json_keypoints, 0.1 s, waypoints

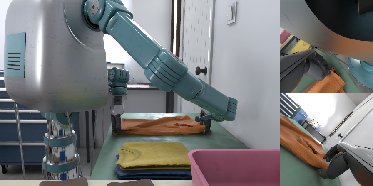R 424 -415 814, 35 35 -87, 65 58 49, 36, tips 16 21 125, 21 72 126, 4 72 125. L 159 -165 808, 15 14 -98, 66 73 20, 0, tips 13 -44 122, 21 -55 124, 5 -54 125. Base. Camera -451 -872 1097, 72 68 -15, 69 -73 1
{"right": {"points": [382.1, -456.8, 918.7, 405.2, -431.3, 800.3, 441.9, -398.6, 828.0], "thumb": [15.6, 20.9, 124.6], "index": [20.6, 72.4, 125.8], "middle": [4.2, 72.3, 125.3]}, "left": {"points": [141.4, -181.7, 925.4, 165.7, -157.3, 810.0, 152.6, -171.9, 805.9], "thumb": [12.6, -43.9, 122.1], "index": [21.0, -54.8, 124.5], "middle": [4.9, -54.3, 124.6]}, "base": [0.0, 0.0, 0.000]}

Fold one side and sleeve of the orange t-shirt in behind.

{"right": {"points": [385.8, -452.0, 912.7, 409.0, -426.4, 794.4, 445.4, -393.8, 821.9], "thumb": [15.5, 21.4, 124.6], "index": [20.6, 73.0, 125.9], "middle": [4.1, 73.0, 125.3]}, "left": {"points": [141.6, -181.4, 926.0, 165.9, -157.0, 810.6, 152.8, -171.6, 806.5], "thumb": [19.5, -73.2, 106.1], "index": [19.5, -33.1, 113.5], "middle": [4.8, -44.5, 118.8]}, "base": [-0.3, 0.3, 0.000]}
